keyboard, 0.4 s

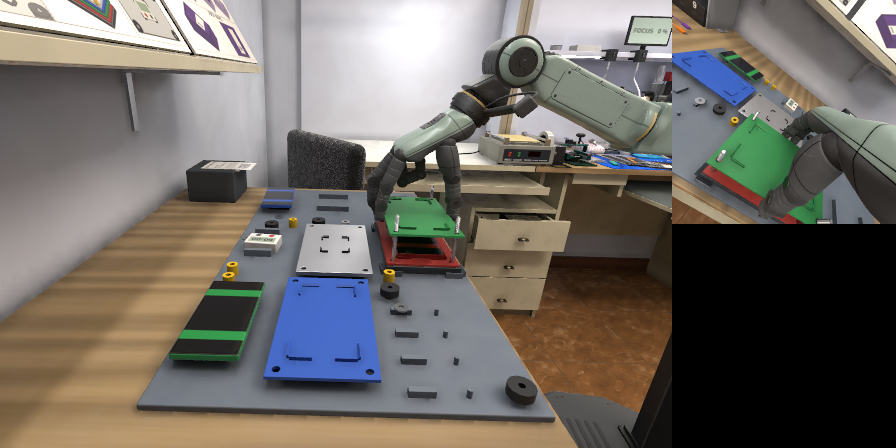R 139 202 608, 0 100 0, -100 0 1, 103, tips 19 -4 149, 31 118 150, 8 118 150, -14 52 68. Base. Camera 281, 1 36 93, 100 -3 0

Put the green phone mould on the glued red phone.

> f14 x15
